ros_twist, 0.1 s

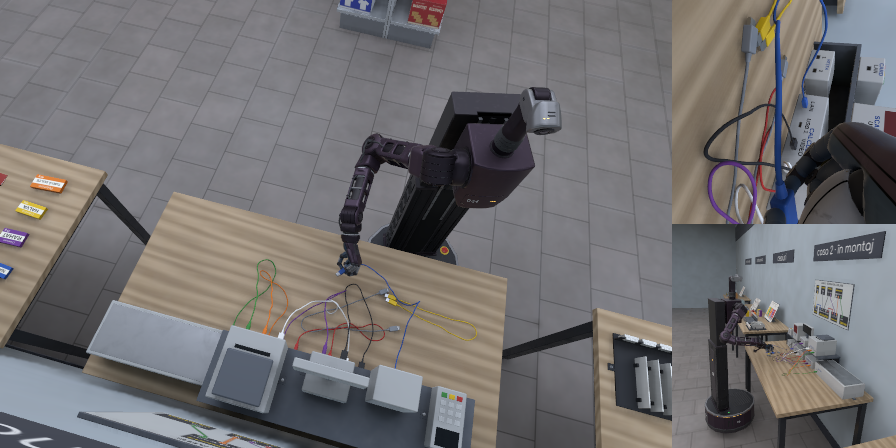R 269 -414 890, 53 -55 -65, 72 70 0, 4, tips 16 27 91, 15 50 92, 6 38 53, -9 36 47, -18 35 43. Base. Camera 710 -516 2210, -43 5 -90, 0 100 6

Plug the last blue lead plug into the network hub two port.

twist: {linear: {x: 0.046, y: 0.068, z: 0.121}, angular: {x: -0.11, y: -0.14, z: 0.78}}
gripper: {position: 0.000}
thumb: {thumb_x: 0.000, thumb_y: 0.000, thumb_z: 0.000}
index: {index_x: 0.000, index_y: 0.000, index_z: 0.000}
middle: {middle_x: 0.000, middle_y: 0.000, middle_z: 0.000}
ring: {ring_x: 0.000, ring_y: 0.000, ring_z: 0.000}
little: {little_x: 0.000, little_y: 0.000, little_z: 0.000}
cmd_vel: {linear: {x: 0.000, y: 0.000}, angular: {z: 0.00}}
